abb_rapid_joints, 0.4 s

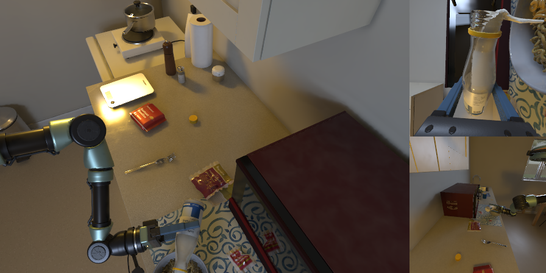R joints -8 81 137 109 25 -100 145, 511 -258 145, 96 -27 4, 5 7 -100, 56. Torso joints 696. Camera 432 -485 833, 27 56 -78, 89 -45 -1
MoveAbsJ [-7.7,81.4,137.4,109.5,24.6,-99.6,144.7], vmax, fine, tool0;
g_MoveTo 56.2;
Set_torso [696.3];

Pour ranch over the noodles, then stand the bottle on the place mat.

MoveAbsJ [-7.8,81.4,137.3,109.6,24.6,-99.6,144.8], vmax, fine, tool0;
g_MoveTo 45.0;
